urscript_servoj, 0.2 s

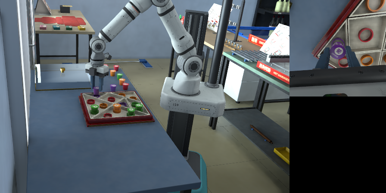R joints 65 27 110 0 43 134, 264 -451 854, -1 1 -100, 33 94 0, 37. Torso joints 415. Base. Camera 1694 -31 1478, -91 -11 -40, -16 98 9
servoj([1.1429, 0.4773, 1.9149, -0.0077, 0.7585, 2.3408])
rq_move(170)
set_torso([0.415])
set_base([0.000, 0.000, 0.0000])

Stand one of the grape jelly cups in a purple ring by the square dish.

servoj([1.1410, 0.5002, 1.9250, -0.0080, 0.7251, 2.3431])
rq_move(184)
set_base([0.000, 0.000, 0.0002])
